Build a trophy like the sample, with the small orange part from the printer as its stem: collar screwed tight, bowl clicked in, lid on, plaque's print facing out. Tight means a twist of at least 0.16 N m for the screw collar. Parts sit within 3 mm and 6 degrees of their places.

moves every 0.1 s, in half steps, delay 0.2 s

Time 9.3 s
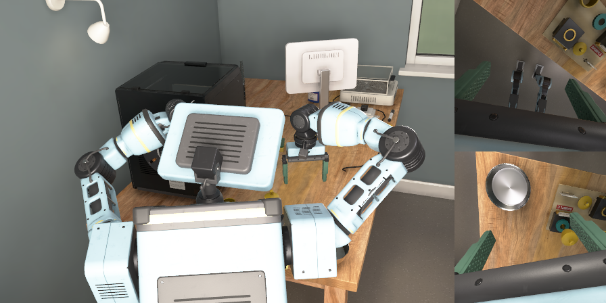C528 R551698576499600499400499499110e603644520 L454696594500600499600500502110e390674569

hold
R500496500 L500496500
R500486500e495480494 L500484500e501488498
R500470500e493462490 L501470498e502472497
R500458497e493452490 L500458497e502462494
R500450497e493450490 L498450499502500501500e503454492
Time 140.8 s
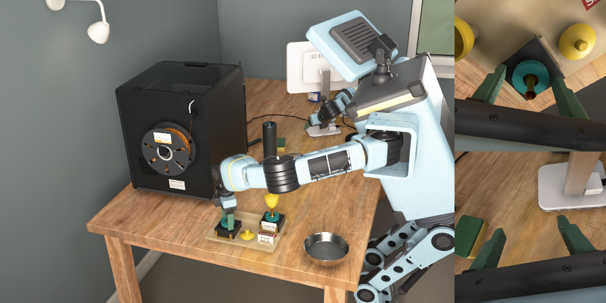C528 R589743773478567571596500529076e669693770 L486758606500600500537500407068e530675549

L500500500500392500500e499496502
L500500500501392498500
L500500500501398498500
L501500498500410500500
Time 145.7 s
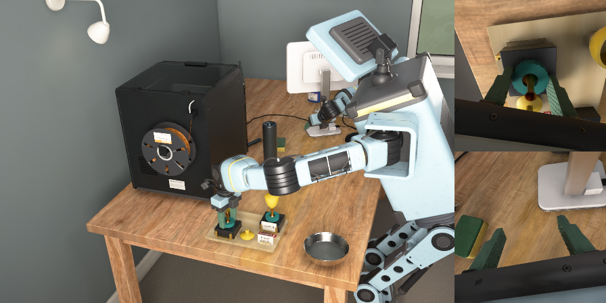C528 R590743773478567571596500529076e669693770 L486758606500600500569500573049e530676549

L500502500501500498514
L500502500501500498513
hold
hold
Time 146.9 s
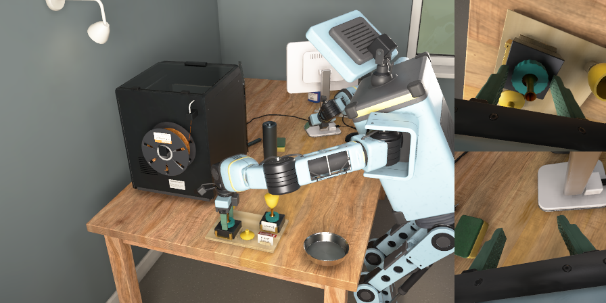C528 R589743773478567571596500529076e669693770 L486758606500600500518500598062e530675549

L500500500500392500500
L500498500500394500500
L500500500500394500500
L500500500502392501500e500496500
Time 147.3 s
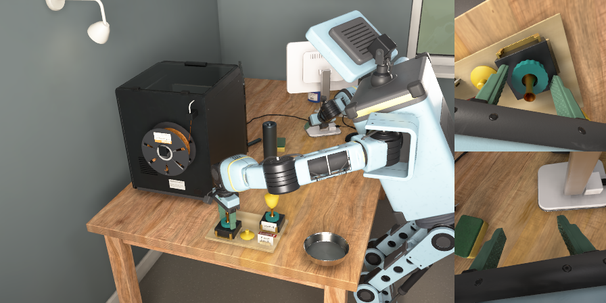C528 R589743773478567571596500529076e669693770 L486758606500600500440501580062e530675549

L500500500502392501500
L500500500501394498500
L501502498501394498500
L500500500500394500500e499494502
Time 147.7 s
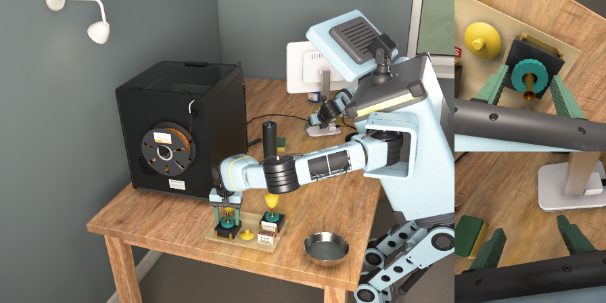C528 R589743773478567571596500529076e669693770 L486758606500600500401500510062e530675549

L500500500500392500500
L500500500501392498500
L500500500503392500500
L500500500500394500500e501494498
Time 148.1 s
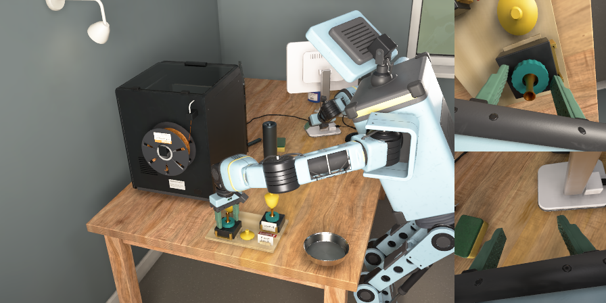C528 R589743773478567571596500529076e669693770 L486758606500600500425500434062e529674550

L500500500500392500500
L500500500500392500500
L500500500501394498500
L500500500501392498500e499496504
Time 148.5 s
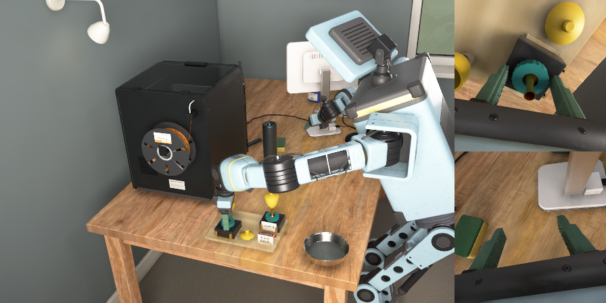C528 R589743773478567571596500529076e669693770 L486758606500600500497500400062e529674549

L500500500500392500500
L499500502500394500500
L502502501501392498500
L500498500501394498500e500494500
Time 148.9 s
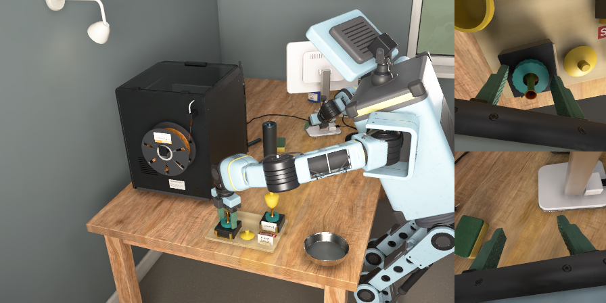C528 R589743773478567571596500529076e669693770 L486758606500600500571500429062e530674550

L501500498500394500500
L500500500500402500500
L500500500500420500500
L500500500500454500500
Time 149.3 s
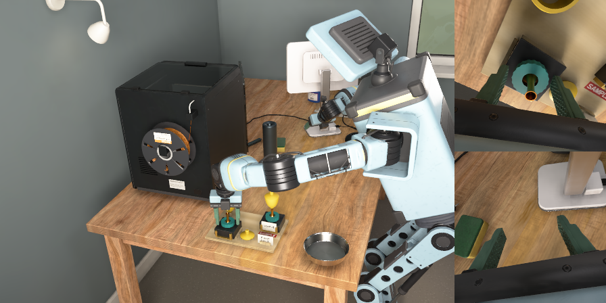C528 R589743773478567571596500529076e669693770 L486758606500600500600500502062e529673550

L500500500500484500500
hold
hold
L500500500500500500460
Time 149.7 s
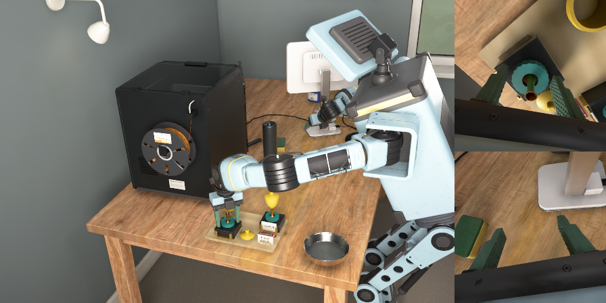C528 R589743773478567571596500529076e669693770 L486758606500600499595500531062e529674550

L500500500500500500460
L500500500500500500460
L500500500500500500490
L500502500500510500490
L500504500500524500490
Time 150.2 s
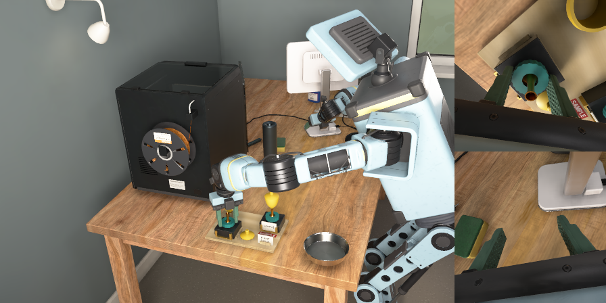C528 R589743773478567571596500529076e669693770 L486758606500600499595500531049e530674550

L500506500500550500500
L500506500500582500500
L500506500500602500500e499498502
L500506500500608500500
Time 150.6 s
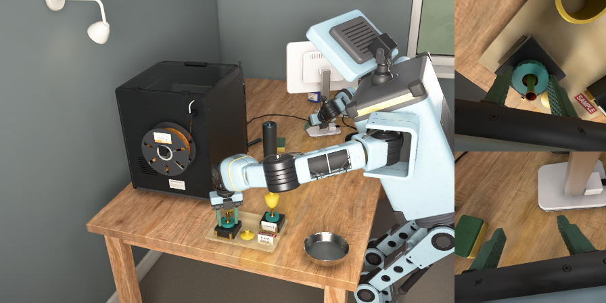C528 R590743773478567571596500529076e669693770 L486758606500600500599500511049e530674550

L500506500499608502500
L500506500499608502500
L500506500499610502500
L500506500499608502500e499500502
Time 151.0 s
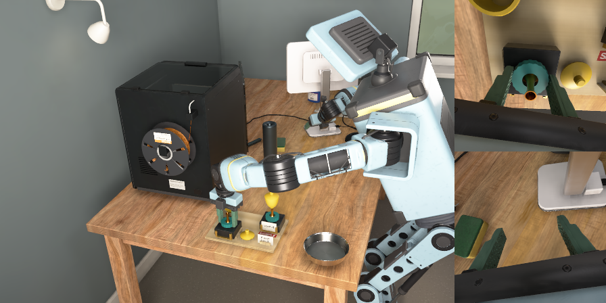C528 R590743773478567571596500529076e669693770 L486758606500600500578500438049e530674550

L500506500500608500500
L500504500500610500500
L500504500499610502500
L500504500499608502500
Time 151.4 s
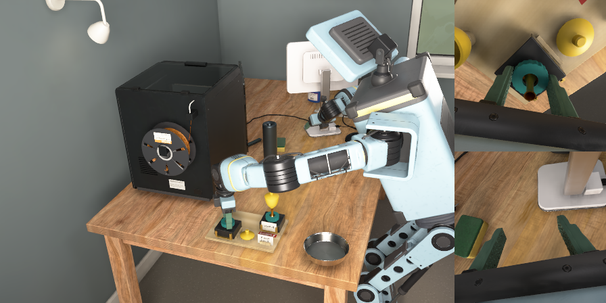C528 R590743773478567571596500529076e669693770 L486758606500600500507500400049e529674550

L500504500499608502500e500498500
L500504500499608502500
L500504500499610502500
L500504500499608502500
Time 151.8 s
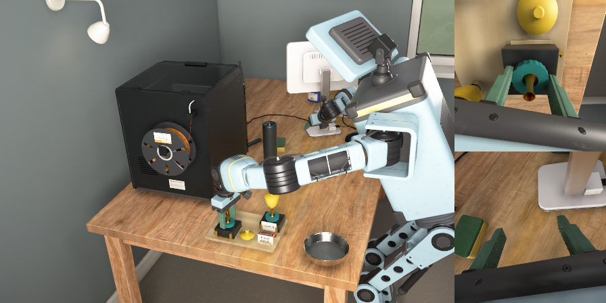C528 R590743773478567571596500529076e669693770 L486758606501600500432501427049e530675549

L500504500498608503500e500498503
L500504500499610504500
L500504500500608503500
L500504500499608502500
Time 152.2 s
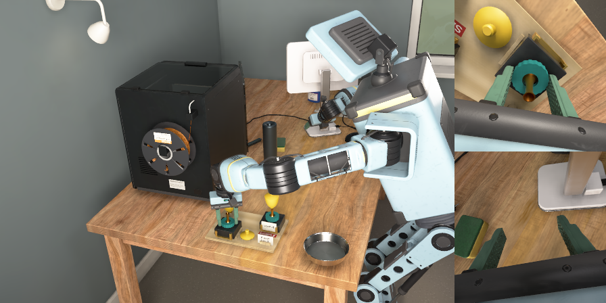C528 R589743773478567571596500529076e669693770 L486758606501600500400501500049e530675550

L499504502500608503500
L499504502500608503500e500498497
L500504500500608503500
L500504500502608501500
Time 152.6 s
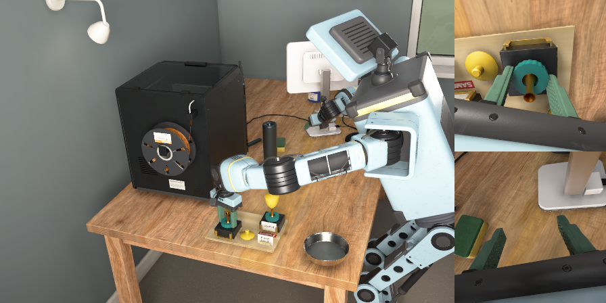C528 R589743773478567571596500529076e669693770 L486758606501600499432501574049e530676550

L499504502502608501500
L499504502502608501500e501498498
L500504500502602501500
L500504500500590500500
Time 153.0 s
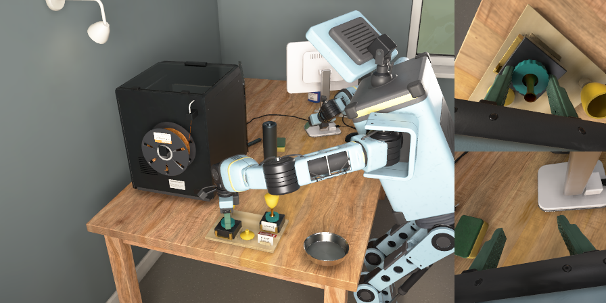C528 R589743773478567571596500529076e669693770 L486758606500600499508501600049e530676549

L500504500500566500500
L500502500500530500500
L500502500500508500500
hold
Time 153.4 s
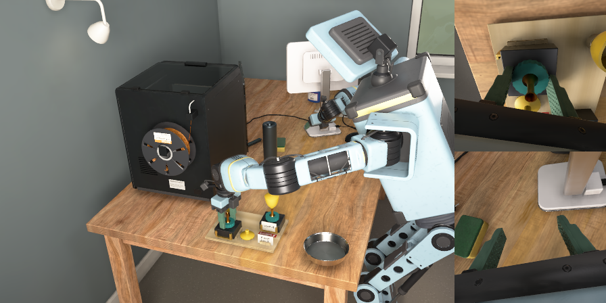C528 R590743773478567571596500529076e669693770 L486758606500600500567500574049e530676549

hold
L500502500500500500514
L500502500500500500513
hold
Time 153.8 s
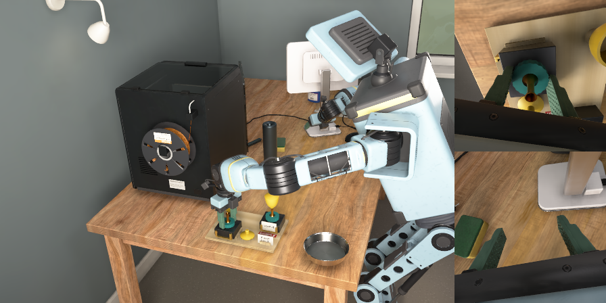C528 R590743773478567571596500529076e669693770 L486758606500600500570500572049e530676549

hold
L500500500500490500500
L500498500500476500500
L500498500501450498500
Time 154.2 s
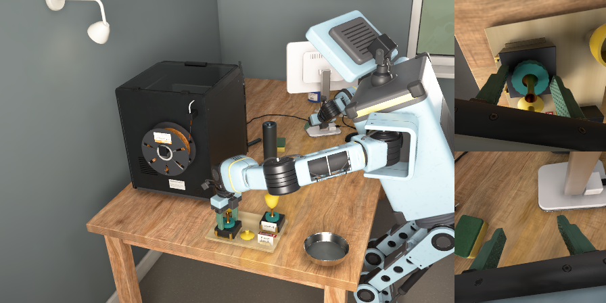C528 R589743773478567571596500529076e669693770 L486759606500600500569500572062e530676549

L500498500503418500500e500494500
L500500500500398500500
L499498502500392500500
L500502500501392498500
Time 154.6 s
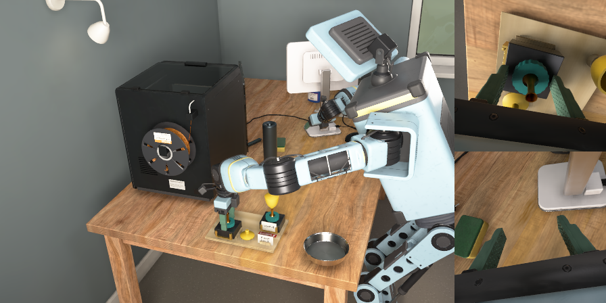C528 R589743773478567571596500529076e669693770 L486758606500600500528500596062e530675549

L498500499501392498500
L500500500500394500500e500494500
L500500500500392500500
L500500500500398500500
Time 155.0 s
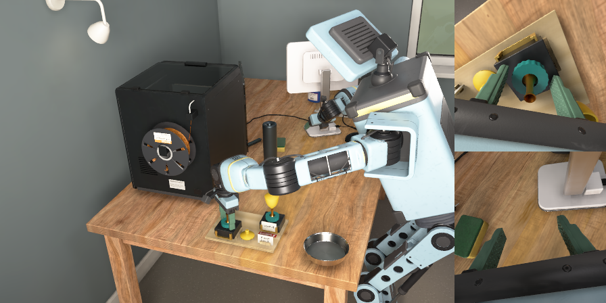C528 R589743773478567571596500529076e669693770 L486758606501600500448501586062e530676549

L501500498500408500500
L500500500502434501500
L500500500502470501500
hold
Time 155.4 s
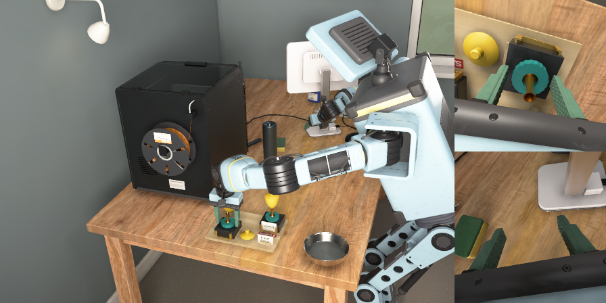C528 R589743773478567571596500529076e669693770 L486758606500600499405500530062e530675549

hold
L500500500500502500460
L500500500500502500460
L500500500500500500460
L500500500500500500460
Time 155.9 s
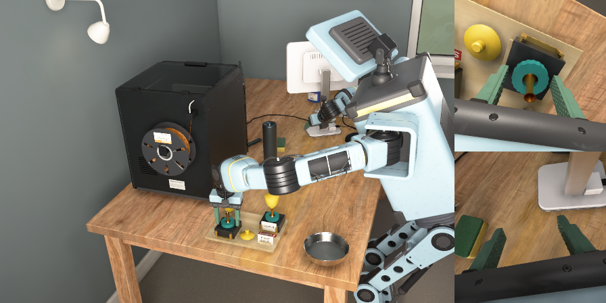C528 R589743773478567571596500529076e669693770 L486758606500600500403500523061e530675549

L500500500500502500490
L500502500500516500490
L500504500500536500490e499496502
L500504500498566499500
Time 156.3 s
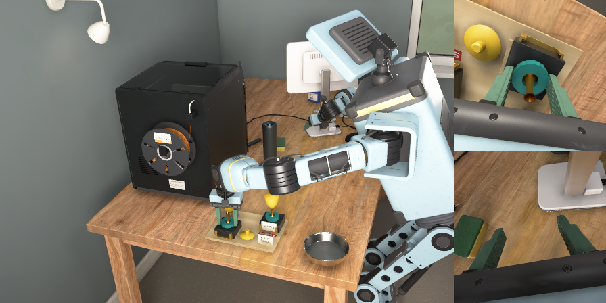C528 R589743773478567571596500529076e669693770 L486758606500600500403500524049e530675549

L500504500498594499500
L500504500500606500500
L500504500499608502500
L500504500499610502500e499498504
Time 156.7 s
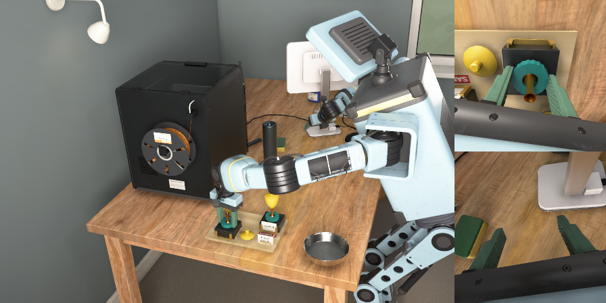C528 R590743773478567571596500529076e669693770 L486758606500600500425500566049e530675549

L500504500497606500500
L500504500497596500500
L500504500499582502500
L500504500499550502500
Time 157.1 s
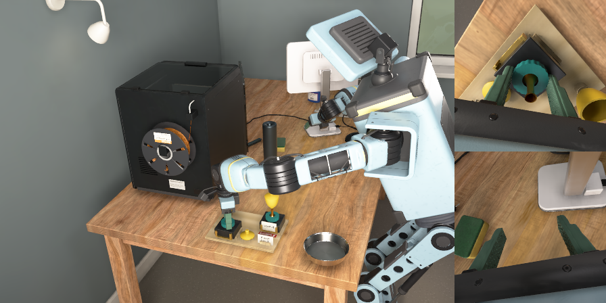C528 R589743773478567571596500529076e669692770 L486758606500600500496500600049e530675549

L500504500497520500500
hold
hold
L500502500500504500523
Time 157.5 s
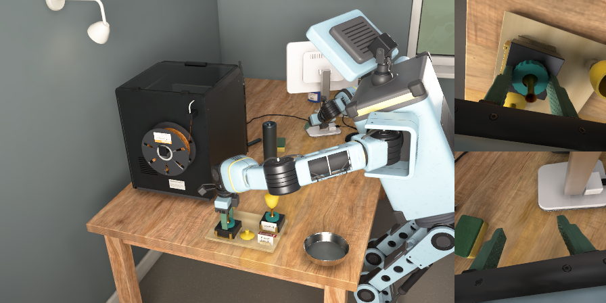C528 R590743773478567571596500529076e669693770 L486758606500600500532500595049e530676549

hold
hold
hold
hold
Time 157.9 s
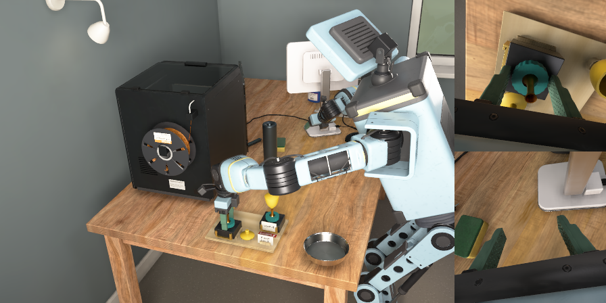C528 R589743773478567571596500529076e669693770 L486759606500600500534500594063e530676549

hold
L500496500
L500486500
L499464504500494500500
L500438513500484500500
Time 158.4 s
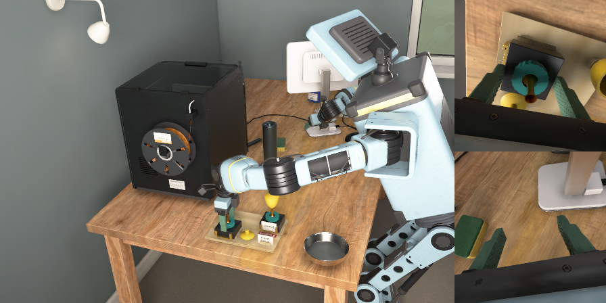C528 R589743773478567571596500529076e669693770 L486758606500600500534500594072e530676549

L503430537500476500500
L503436567500468500500e486466542
L506458586500464500500
L504482595500462500500
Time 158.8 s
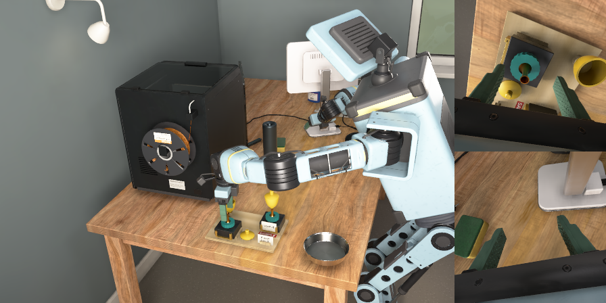C528 R589743773478567571596500529076e669693770 L486747610500600500524500597072e529671550

L503502580501464498500
L503518552501468498500
L501518526500478500500
hold
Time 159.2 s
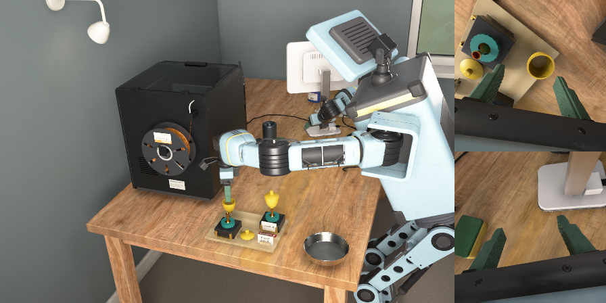C528 R590743773478567571596500529076e669693770 L488742629500600500496500600072e526668565

L500502500
hold
hold
L500512500
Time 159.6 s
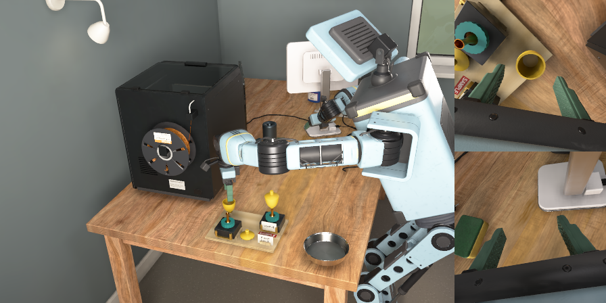C528 R589743773478567571596500529076e669693770 L488744632500600500486500599072e526670568

L499526502
L497542500
L497546500502500501500
L500538500
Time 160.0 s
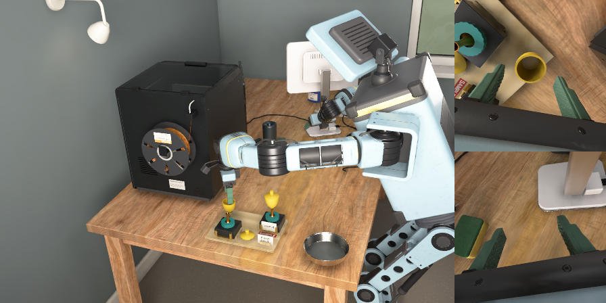C528 R589743773478567571596500529076e669693770 L488748632500600500486500599072e526671569

L500524500
L500512500
hold
hold
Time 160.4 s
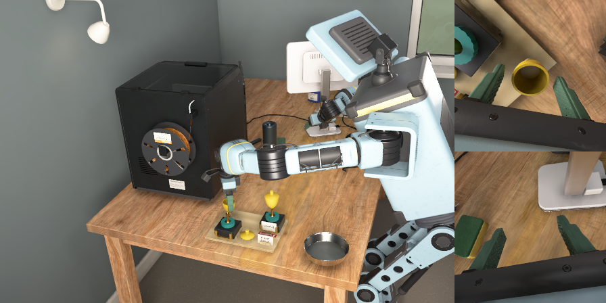C528 R589743773478567571596500529076e669693770 L488755632500600500486500599072e526676570

L500500500
L500500500500500500460
L500500500500500500460
L500500500500500500460
L500500500500500500460
L500500500500500500490
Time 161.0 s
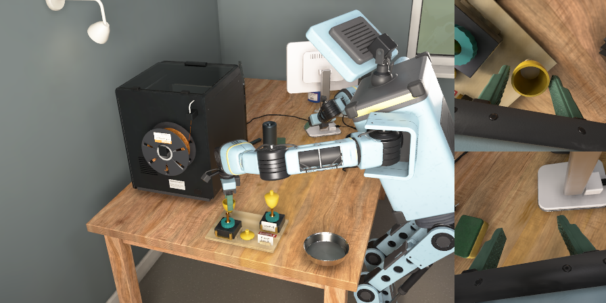C528 R589743773478567571596500529076e669693770 L488756632500600500486500599051e526676570

L500500500500500500490
L500498500500500500490
L500482500
L500464500
L500454493
L500452483e500466483
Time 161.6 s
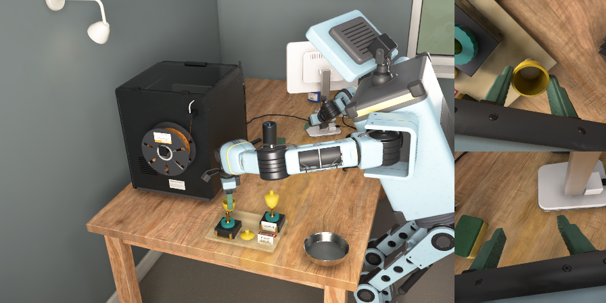C528 R589743773478567571596500529076e669693770 L488754632500600500486500599049e526675570

L498442459e505462459
L499436432
L497442410
L498458406
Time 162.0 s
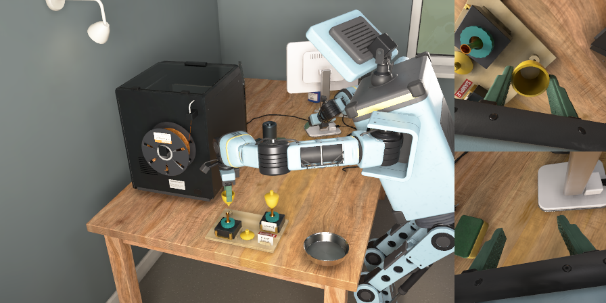C528 R589743773478567571596500529076e669693770 L487743628499600500486500599049e526668564

L499482424
L498500449
L500508477
hold
